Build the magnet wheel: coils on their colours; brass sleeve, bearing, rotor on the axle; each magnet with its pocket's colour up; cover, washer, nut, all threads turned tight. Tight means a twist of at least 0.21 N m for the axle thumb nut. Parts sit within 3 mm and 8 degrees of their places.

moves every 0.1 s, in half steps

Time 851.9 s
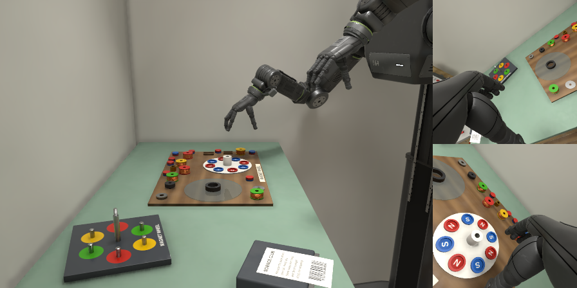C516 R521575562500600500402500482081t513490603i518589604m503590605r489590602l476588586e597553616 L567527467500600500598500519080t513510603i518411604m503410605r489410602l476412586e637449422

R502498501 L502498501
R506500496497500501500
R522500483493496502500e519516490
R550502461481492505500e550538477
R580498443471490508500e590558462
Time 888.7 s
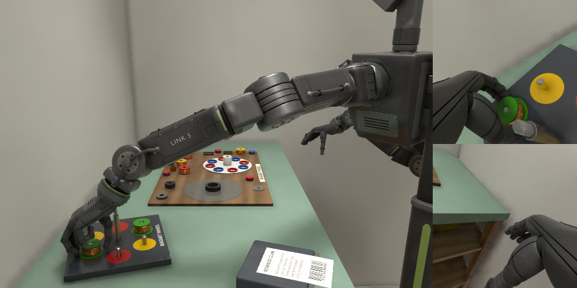C516 R596605603465593497442480579081t513490603i518589604m503590605r489590602l476588586e681603549 L436601413500600500596500528046t513490604i520431605m505431605r492465550l482466545e528529425

Lr500501503
L502482501r500500503l500500501
L502462501r500500503l500500501
L504428501500502500500r500500502l500500501e524492477
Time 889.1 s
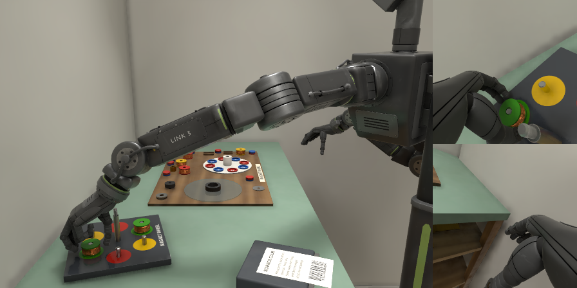C516 R596605603465593497442480579081t513490603i518589604m503590605r489590602l476588586e681603549 L436598413500600500596500528047t513491604i520431605m505431605r492466554l482467547e529529424

L507398505500504500500r500500502l500500501e530488469
L509376521502510501500r500500501l500500501e535490466
L514370540501518503500l500500501
L521386573499526502500l500500501
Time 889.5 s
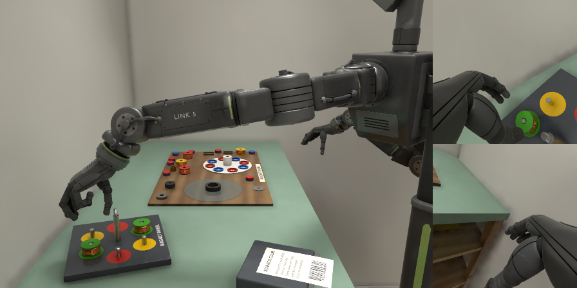C516 R596605603465593497442480579081t513490603i518589604m503590605r489590602l476588586e681603549 L437581417500600501597500523047t513491604i520431605m505431605r492466555l481466548e534527419

L527412601499532502500l501501502
L533446625500536500500
L536476639500540500500
L537500646501542498500
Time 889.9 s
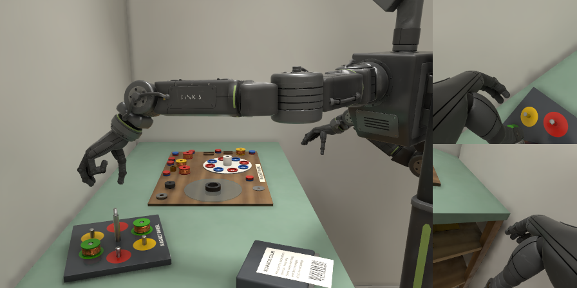C516 R596605603465593497442480579081t513490603i518589604m503590605r489590602l476588586e681603549 L441572435499600500600501504047t513491604i520431605m505431605r492466555l482467550e537525416

L538514648501546498500
L538522650501548498500
L538524650501550498500
L538524648502550501500
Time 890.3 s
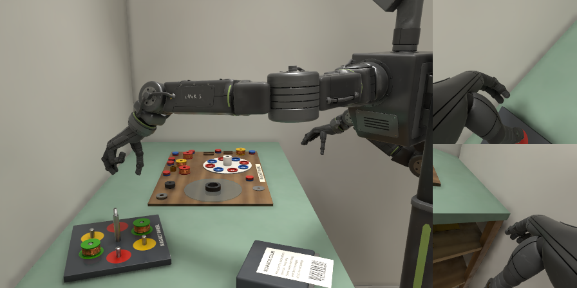C516 R596605603465593497442480579081t513490603i518589604m503590605r489590602l476588586e681603549 L446575457500600500598500480047t513491604i520431605m505431605r492466555l482468550e536525417

L538524648503552499500
L540524645502552501500
L540522645501552498500
L538522644500552500500
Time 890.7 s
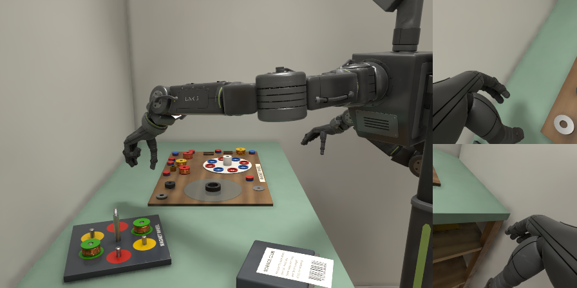C516 R596605603465593497442480579081t513490603i518589604m503590605r489590602l476588586e681603549 L451579480500600500589500454047t513491604i520431605m505431605r492466555l482468550e531526421

L538522644500552500500
L537522646500552500500
L537522646503550499500
L537520646503548499500
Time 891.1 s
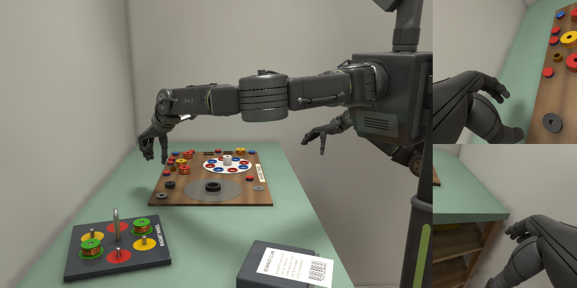C516 R596605603465593497442480579081t513490603i518589604m503590605r489590602l476588586e681603549 L457583502500600500573500432047t513491604i520431605m505431605r492466555l482468550e524528430

L537520646502548501500
L537520646500546500500
L539522646500544500500e452514591
L539524646500540500500e454512600
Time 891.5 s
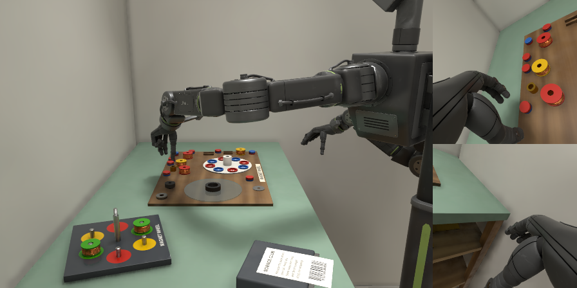C516 R596605603465593497442480579081t513490603i518589604m503590605r489590602l476588586e681603549 L462587524500600500554500416047t513491604i520431605m505431605r492466555l482468550e516531442

L538526644502536501500
L535530636502532501500
L533536625502526501500
L527542596500520500500
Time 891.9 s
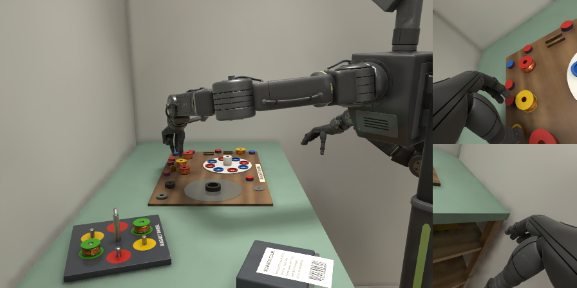C516 R596605603465593497442480579081t513490603i518589604m503590605r489590602l476588586e681603549 L467592545500600500539500408047t513491604i520431605m505431605r492466555l482468550e511533458

L519544561
L512532530
L506518511
hold
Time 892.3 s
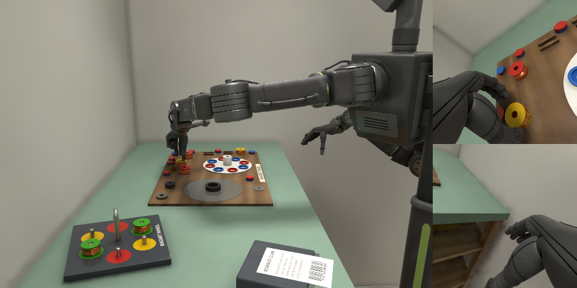C516 R596605603465593497442480579081t513490603i518589604m503590605r489590602l476588586e681603548 L468597551501600500536500407047t513491604i520431605m505431605r492466555l482468550e509536465

hold
hold
L502510501
L502520501
L502528501
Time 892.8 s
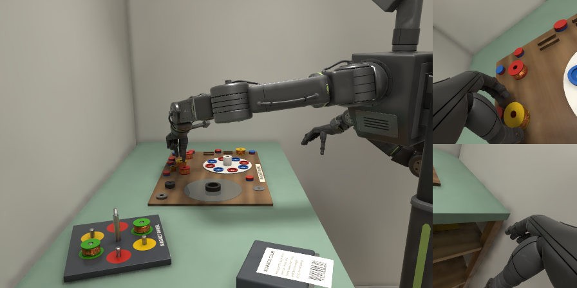C516 R596605603465593497442480579081t513490603i518589604m503590605r489590602l476588586e681603549 L468598551500600500536500407047t513491604i520431605m505431605r492466555l482468550e509536465

L503530499
L504522500
hold
hold
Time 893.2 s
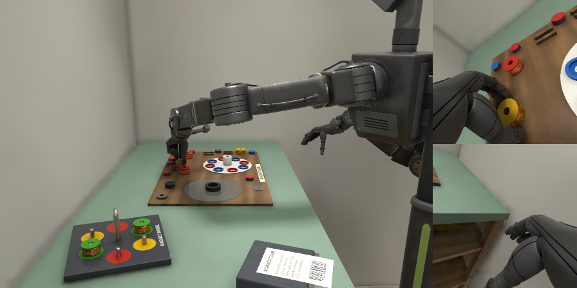C516 R596605603465593497442480579081t513490603i518589604m503590605r489590602l476588586e681603549 L468602551501600500536500407047t513491604i520431605m505431605r492466555l482468550e510538466

hold
hold
Lt500497500i500503500m500502500
Lt500491500i500509500m500508500
Lt500498500i500503500m500503500
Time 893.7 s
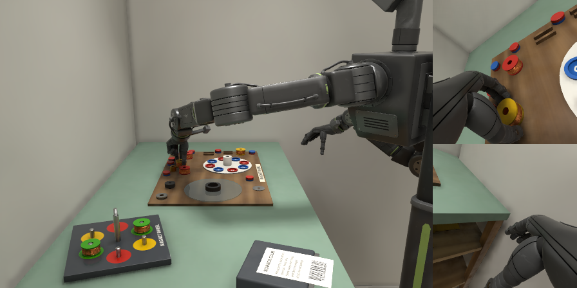C516 R596605603465593497442480579081t513490603i518589604m503590605r489590602l476588586e681603549 L468602551500600500536500407038t513486604i520436605m505435605r492466555l482468550e510538466

Lt500489499i499504499m500504499r500500499l500500499
Lt500499500i500502500m500501500r500501500l500499500
Lt500497500i500505500m500504500
Lt500503501r500500501l500500501
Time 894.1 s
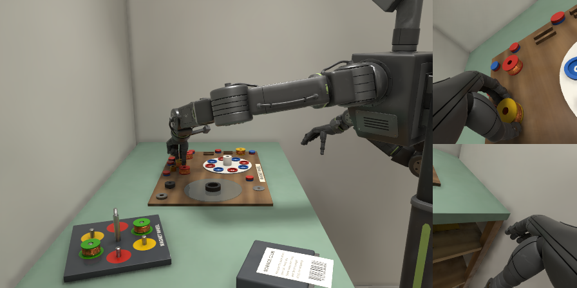C516 R596605603465593497442480579081t513490603i518589604m503590605r489590602l476588586e681603549 L468602551500600500536500407032t513484604i520439605m505438605r492467555l482467550e510538466

Lt500502500i500505500m500504500
Lt500491498r500500499
Lt501479495i499506498m500505498r500500497l500500498
L502494501t502471491i498510497m499509497l501500498
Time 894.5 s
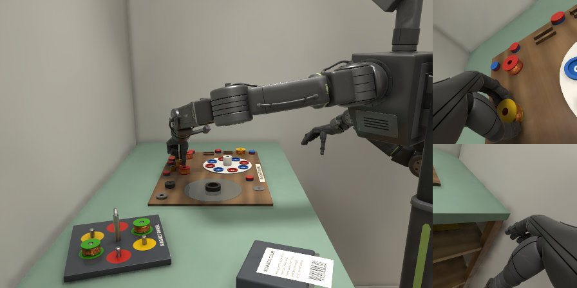C516 R596605603465593497442480579081t513490603i518589604m503590605r489590602l476588586e681603549 L468602551500600500536500407029t513481604i520440605m505439605r492466554l482467549e510538466

L503480499t503474492i498511497m499511496
L500458496t503475492i498514497m500514496r500500498l501500498
L495434474502492501500t503475492i499515496m500514495r500500498
L488420448502484501500t502474491m500514495r500500498l500500498
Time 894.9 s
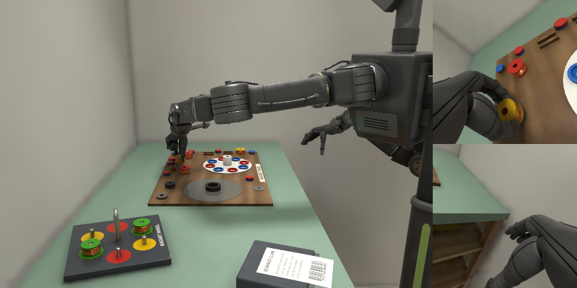C516 R596605603465593497442480579081t513490603i518589604m503590605r489590602l476588586e681603549 L468596550500600500538500407028t513481604i520441605m505439605r492466552l483467547e510537464

L477432411500474500500i498514496r500500498l500500498
L469454382500466500500t502473490r500500498
L461476364500460500500t503472490m500514495r500500498l500500498
L459488357500454500500
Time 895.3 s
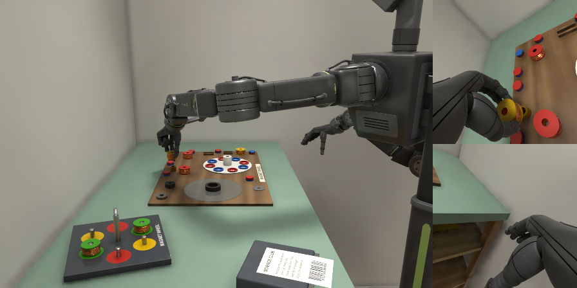C516 R596605603464593497442480579081t513490603i518589604m503590605r489590602l476588586e681603549 L463589532500600501553501415027t513480604i520441605m505439605r492467549l482467545e513533451

L460492355500452500500t503474491r500499498l500499498
L461494358498450499500t502475492i498512497m500513496
L462494362498448499500t502477493m500512496
L463496365498448499500i499511497r499499499l500499499
